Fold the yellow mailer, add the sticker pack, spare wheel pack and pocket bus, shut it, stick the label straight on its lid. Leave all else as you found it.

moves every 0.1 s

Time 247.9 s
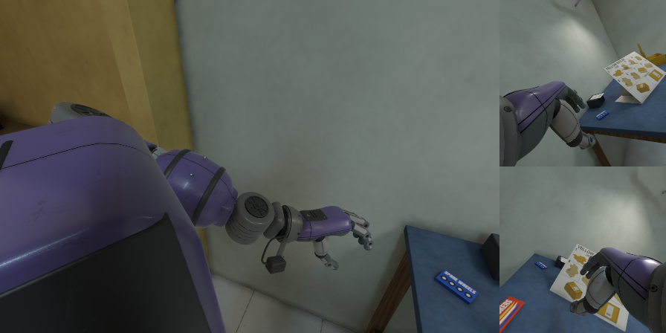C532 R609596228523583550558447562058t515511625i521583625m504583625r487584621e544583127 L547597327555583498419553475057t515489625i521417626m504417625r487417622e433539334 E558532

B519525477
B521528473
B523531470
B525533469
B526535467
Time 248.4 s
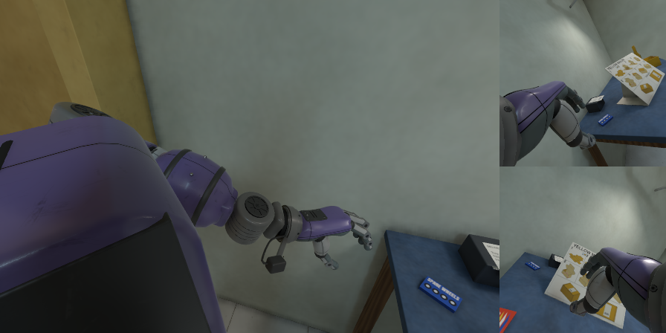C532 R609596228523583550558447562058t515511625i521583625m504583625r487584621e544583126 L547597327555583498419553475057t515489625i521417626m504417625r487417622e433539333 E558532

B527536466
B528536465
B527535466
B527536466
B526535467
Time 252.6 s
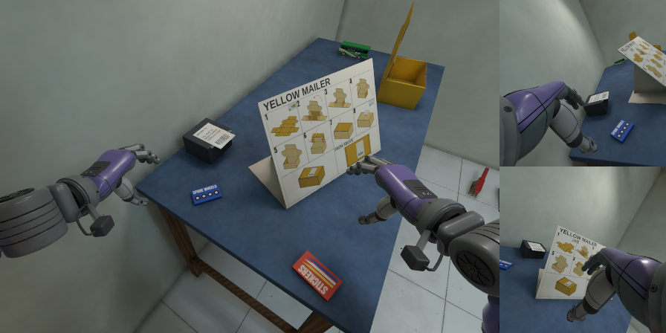C548 R552598320479589541496457590083t515498625i521596625m504596625r487596621e593589213 L446600332521590538491540409075t515498625i521408626m504408625r487407622e377552240 E500548

R489517488491516499500 L521523520489489503500t500501500
R489517489492516500500 L520522519489488503500e529536534
R489519490491516500500 L521522519489488503500
R490519490491516499500 L520521520490488503500
R489518488491516499500 L520523521489487503500
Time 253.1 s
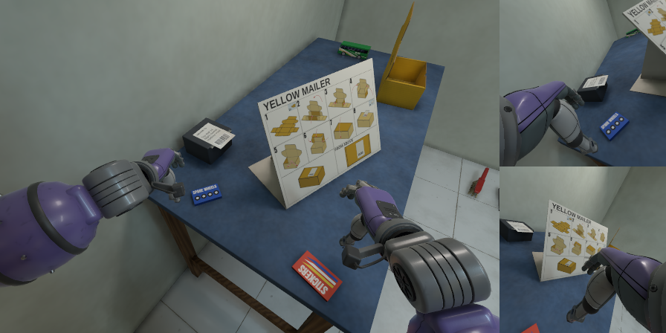C548 R547608313490595531525472593084t515497625i521596625m504596625r487597621e569601211 L457612343509597522511521403076t515499625i521408626m504408625r487407622e394572258 E500548

R488517486490516500500e472507501 L520523521489487503500
R489516486490515500500e488504506 L520522520489488503500
R491516488491515499500e495503509 L519521520490488504500
R490518488491516499500e496503512 L520523520490488504500
R489518488491516500500e496503515 L517519517492490503500
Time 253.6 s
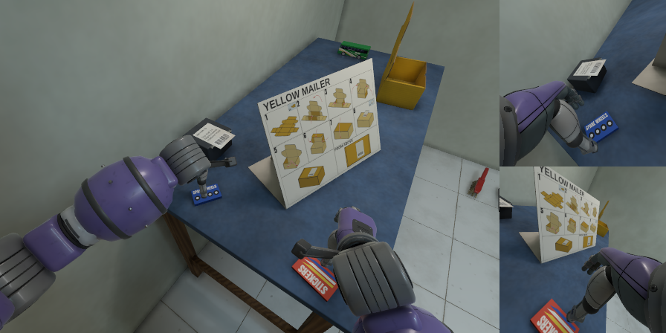C548 R541617305498599516552488584084t515497625i521596625m504596625r487597621e561603214 L467625353501600502533502406076t515499625i521408626m504408625r487407622e418580275 E500548

R489518488490516500500e496503517 L509510509495494501500
R490518488490515500500e492503516
R490518488491515500500e483503510 L499499500501500500500
R491516490492514500500e479504506
R495507495
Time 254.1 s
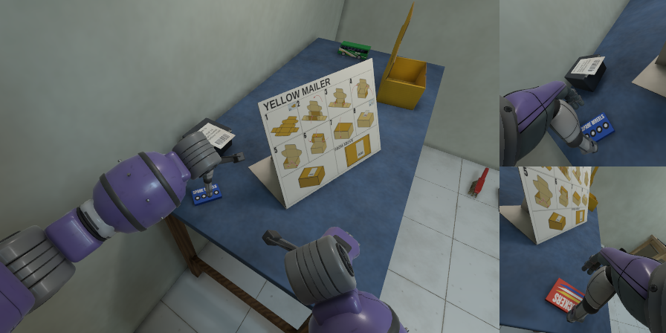C548 R537626299500600501572499569084t515497625i521596625m504596625r487597621e554605220 L468626354500600500536500407076t515499625i521408626m504408625r487407622e423580278 E500548

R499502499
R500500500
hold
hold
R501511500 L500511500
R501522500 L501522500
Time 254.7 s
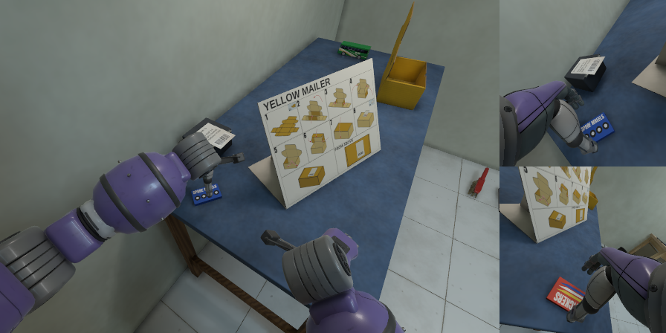C548 R536627299500600501573500568084t515497625i521596625m504596625r487597621e554605219 L468627355500600500536500407076t515499625i521408626m504408625r487407622e423581278 E500548

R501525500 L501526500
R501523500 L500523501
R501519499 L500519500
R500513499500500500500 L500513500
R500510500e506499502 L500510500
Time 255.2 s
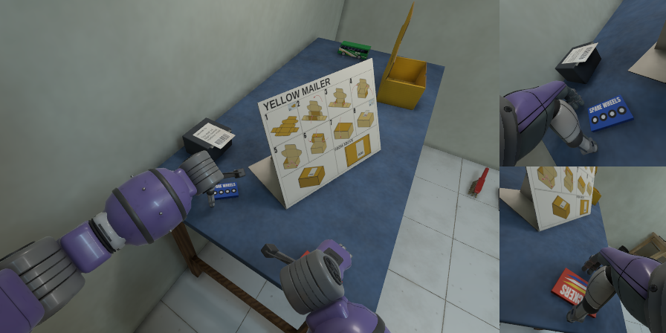C548 R537639299500600500573500568084t515497625i521596625m504596625r487597621e555605216 L468639355500600500536500407076t515499625i521408626m504408625r487407622e426584276 E500548

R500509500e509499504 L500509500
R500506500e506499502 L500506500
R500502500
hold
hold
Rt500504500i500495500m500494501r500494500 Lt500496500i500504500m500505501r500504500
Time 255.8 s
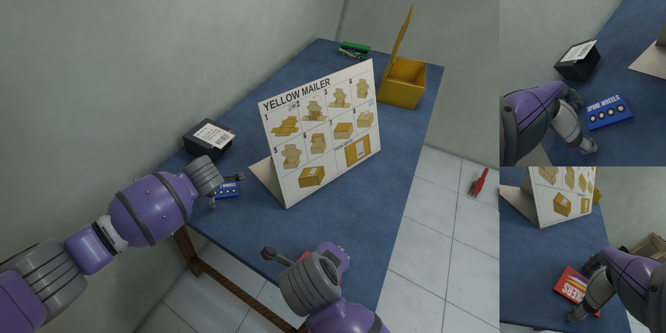C548 R537642299500600501573499568084t515497625i521596625m504596625r487597621e557604217 L468641355500600501536501407076t515499625i521408626m504408625r487407622e427584276 E500548

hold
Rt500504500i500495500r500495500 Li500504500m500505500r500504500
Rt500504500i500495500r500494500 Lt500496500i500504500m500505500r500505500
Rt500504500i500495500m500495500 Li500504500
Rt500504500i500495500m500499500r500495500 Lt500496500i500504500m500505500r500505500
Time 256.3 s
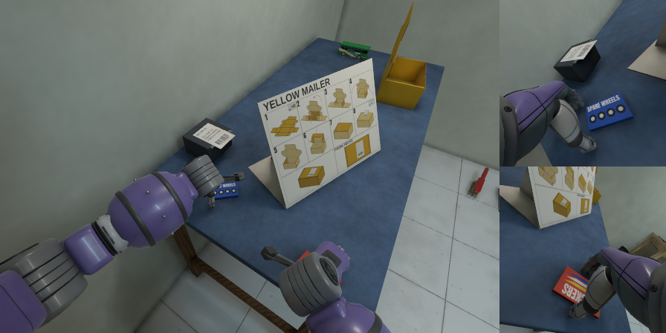C548 R537641299500600501573499568072t515504625i521587625m504594625r487587621e557604217 L468641355500600501536501407067t515495625i521414626m504411625r487414622e427584276 E500548

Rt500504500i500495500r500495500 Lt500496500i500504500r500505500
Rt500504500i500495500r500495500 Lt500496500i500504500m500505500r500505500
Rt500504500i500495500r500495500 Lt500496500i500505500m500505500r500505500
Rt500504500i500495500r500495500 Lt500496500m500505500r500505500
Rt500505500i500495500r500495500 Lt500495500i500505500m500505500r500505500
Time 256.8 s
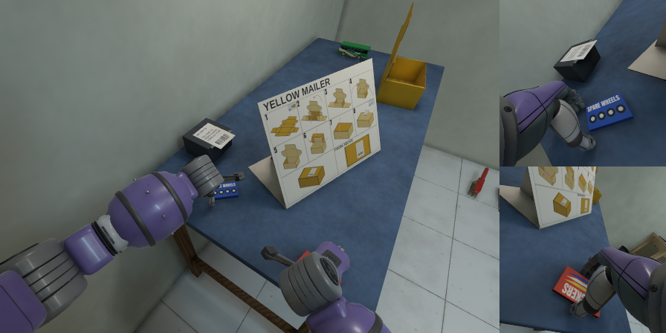C548 R537641299500600501573500568066t515507624i521582625m504594625r487579621e557604217 L468641355500600501536501407059t515491624i521417626m504418625r487422622e427584276 E500548

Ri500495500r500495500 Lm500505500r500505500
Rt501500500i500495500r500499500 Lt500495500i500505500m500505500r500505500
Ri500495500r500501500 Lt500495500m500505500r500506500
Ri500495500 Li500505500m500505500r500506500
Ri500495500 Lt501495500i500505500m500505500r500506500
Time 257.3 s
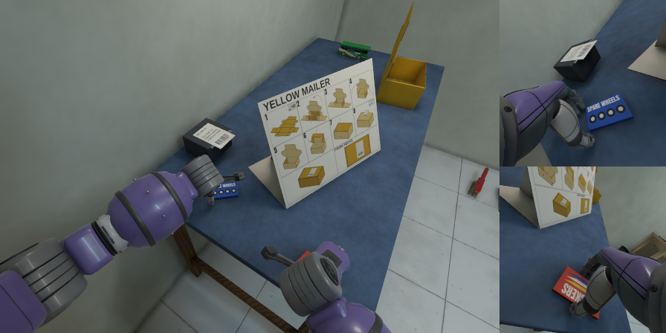C548 R537641299500600501573499568064t515507624i521579626m504593625r487578622e557604217 L468641355500600501536501407049t514487624i521419626m504426625r487431622e427584276 E500548

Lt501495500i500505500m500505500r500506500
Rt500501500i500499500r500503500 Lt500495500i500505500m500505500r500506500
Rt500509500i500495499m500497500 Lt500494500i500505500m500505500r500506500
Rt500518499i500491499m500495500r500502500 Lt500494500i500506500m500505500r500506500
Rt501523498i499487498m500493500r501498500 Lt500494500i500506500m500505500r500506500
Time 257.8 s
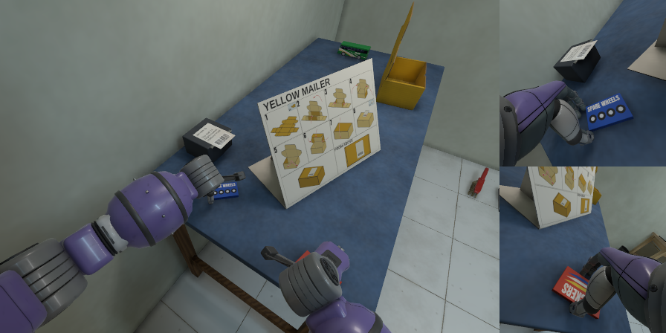C548 R537641299500600501573500568060t515510624i521579625m504591625r487581622e557604217 L468641355500600501536501407038t515482625i521423626m504434625r487441622e427584276 E500548

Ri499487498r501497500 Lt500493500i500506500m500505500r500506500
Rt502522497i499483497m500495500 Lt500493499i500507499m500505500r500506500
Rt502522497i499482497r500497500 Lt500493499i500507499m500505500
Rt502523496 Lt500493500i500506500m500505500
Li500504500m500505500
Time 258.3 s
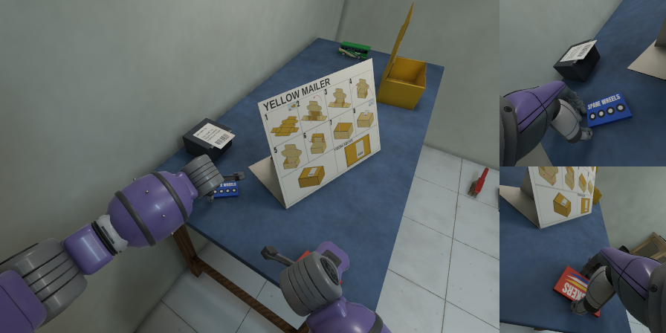C548 R537641299500600501573500568055t515512625i521579625m504585625r488579622e557604217 L468641355500600500536500407024t515476625i521432625m504442625r487448622e427584276 E500548

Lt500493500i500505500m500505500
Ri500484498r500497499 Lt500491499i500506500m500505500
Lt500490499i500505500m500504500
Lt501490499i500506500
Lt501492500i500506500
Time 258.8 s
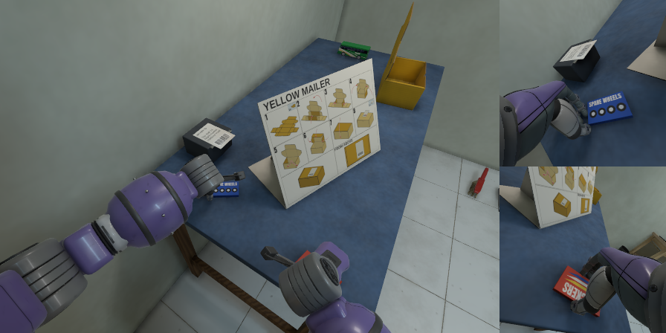C548 R537641299500600501573500568054t515512624i521579626m504584625r487579621e557604217 L468641355500600500536500407009t514468625i521439626m504449625r487448622e427584276 E500548

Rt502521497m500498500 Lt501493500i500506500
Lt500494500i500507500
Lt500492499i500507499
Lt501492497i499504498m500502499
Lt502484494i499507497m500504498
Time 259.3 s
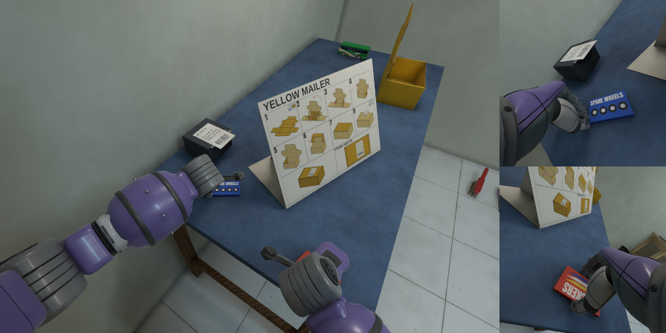C548 R537641299500600501573500568054t515512624i522579626m504583625r487579621e557604217 L469641355500600500536500407000t515460625i521449625m504450625r487448622e427584276 E500548

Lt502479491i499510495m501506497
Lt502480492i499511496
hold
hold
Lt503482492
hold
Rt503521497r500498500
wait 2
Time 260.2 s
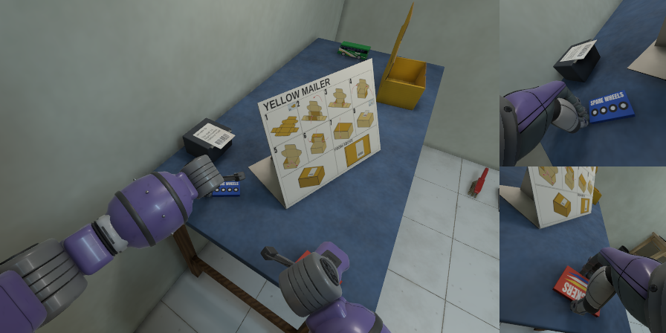C548 R537641299500600501573500568054t515512624i522579626m504583625r487579621e557604217 L468641355500600500536500407000t514456623i521449625m505451624r487448622e427584276 E500548

R500486500 L500494500t502487494i499506497m500500499r500497500
R500470500 L500485500t501509501i501487502m499485503r499483502e494494504
R499462501i498480497r500497500 L500479501t501529503i502467502m499466503r499465501
R500463501 L500481500t501538503i501465501m500464502r500465499
R501471505499494500500 L503488501499503500500t499534500i499477499m500478499
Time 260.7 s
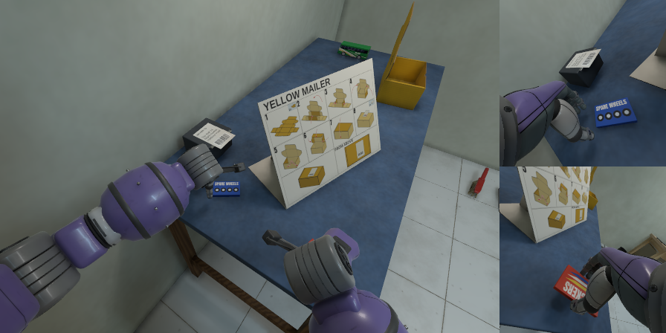C548 R537625299499600501572500569053t516513624i521580626m504583625r487576621e555605221 L469633355500600500535500406056t515486626i522415627m504416628r487412623e425582277 E500548

R501479511500488500500 L507495503500505500500t499519498i499488498m500487497r501491498
R501483515500486499500e514499518 L508498503500506500500
R502485515500485500500 L508499502500506500500t501502499i500497499m500496499
R502484515500484500500 L508500503500506500500
R501484515500484500500 L509500503500505500500
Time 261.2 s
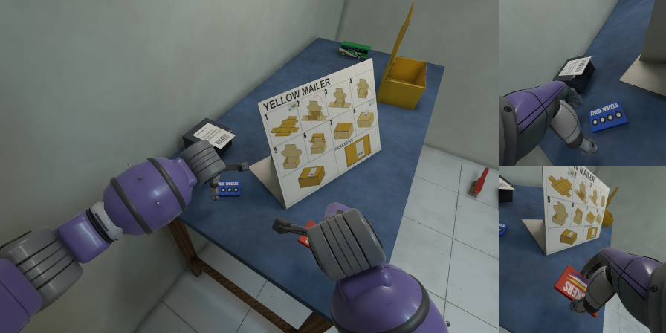C548 R538616307500600500550500587053t516513624i520580626m504583625r487576621e562604230 L473632356500600500525500403076t515499624i521408625m504407625r487407621e425581278 E500548

R501484515500485500500 L508499503500505500500
R501485515500485500500 L508498503500506500500
R502484515500485500500 L508499503500506500500
R502485515500485501500 L508499503500506500500
R502484515500484501500 L508499503500506500500
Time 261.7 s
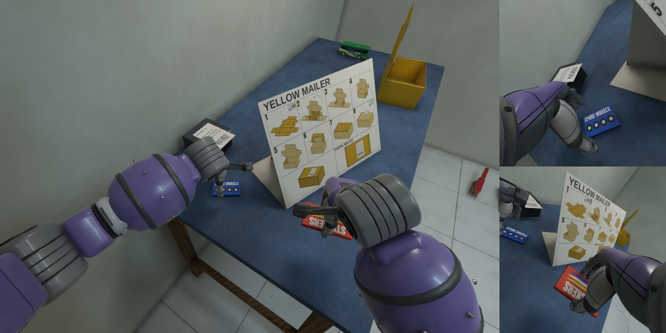C548 R538607315500600500523500597053t516513624i520580626m504583625r487576621e568602239 L477631358500600500514500401076t515499624i521407625m504407625r487407621e427580280 E500548

R502484515500484500500 L508499503500506500500
R501485515500485500500 L508499503500505499500
R501486514500486500500 L508499503500505499500
R501491508500492500500 L508499503500506500500
L508499503500506500500
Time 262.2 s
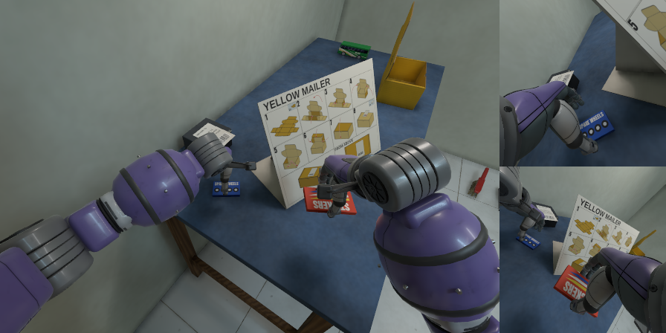C548 R539600321500600500500500600053t516513624i520580626m504583625r487576621e572598248 L482631360500600500503500400076t515499624i521407625m504407625r487407621e429579282 E500548

hold
L501500501500501500500
hold
Rt501521497i500480496r500501500 L500500500
hold
hold
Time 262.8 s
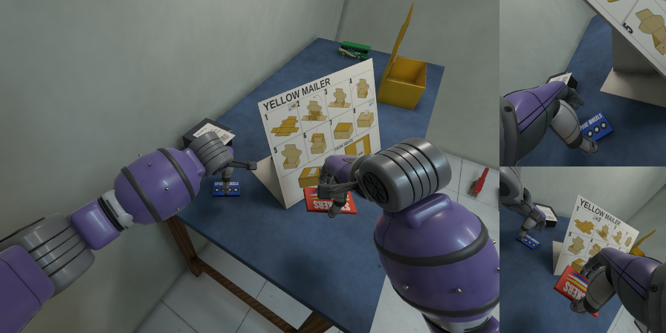C548 R539600321500600500501500600053t515513624i521580626m504583625r487576621e572598248 L483631360500600500501500400076t515499624i521407625m504407625r487407621e429579282 E500548

Rr500499500 L500513500
L500525499
L501522499
L500513500
L499511500e501500500
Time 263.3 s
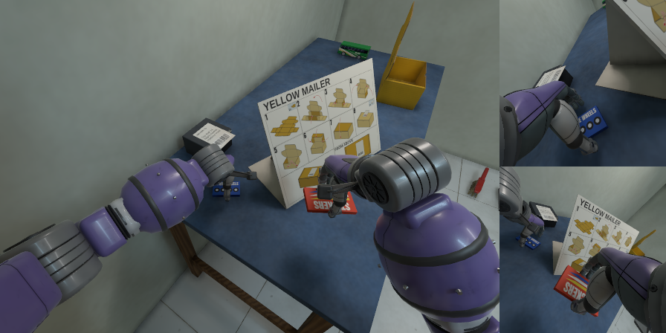C548 R539600321500600500501500600053t514513624i521579626m504583625r487576621e572598248 L483639360500600500501500400076t515499624i521407625m504407625r487407621e431581281 E500548

L500510499
hold
Rt504521497
L500502500
R500500501
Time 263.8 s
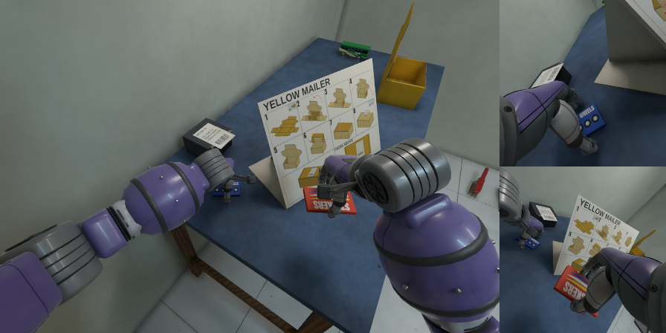C548 R539600321500600500501500600053t515513624i521579626m504583625r487576621e572598248 L483641360500600501501501400076t515499624i521407625m504408625r487407621e432581281 E500548

Lt500495500i500503500m501503500r500503500
Lt500493500i500505500m500505500r500505500
Lt500493500i500505500r500505500
Lt500494500i500506500m500505500r500505500
Lt500494500i500506500m500505500r500505500
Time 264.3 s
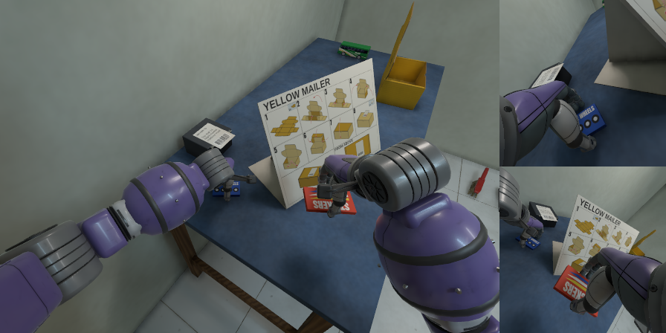C548 R539600322500600500501500600053t516513624i521579626m504583625r487576621e572598249 L483641360500600501501501400065t515492624i521412625m504412625r488413621e432581281 E500548

L500502499t500494500i500506500m500505500r500505500
Li500506500m500505500r500505500
Lt500495500i500506500m500505500r500505500
Lm500504500r500505500
Lt500496500i500505500m500504500r500505500
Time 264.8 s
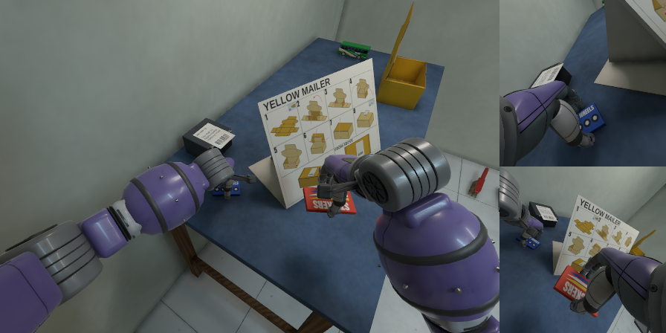C548 R539600322500600500501500600053t516513624i521579626m504583625r487576621e572598249 L483641360500600501501501400052t515486624i521418625m504420625r488421621e432581281 E500548

Lt500496500i500505500m500504500r500505500
Li500505500m500504500r500505500
Lt500501500i500505500m500504500r500499500
Li500505500m500499500
Li500505500
